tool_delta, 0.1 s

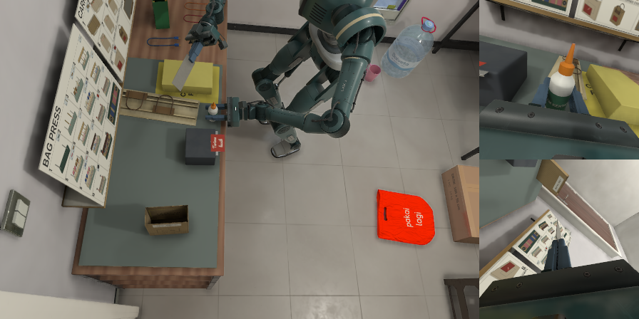R -46 968 782, -35 8 -93, 72 -62 -32, 0. L 24 1199 716, -99 12 -2, -2 0 100, 34. Base. Camera 1259, 11 91 40, 99 -12 0

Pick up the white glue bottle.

R500500500500500500501 L510500498500500500495 B500500500
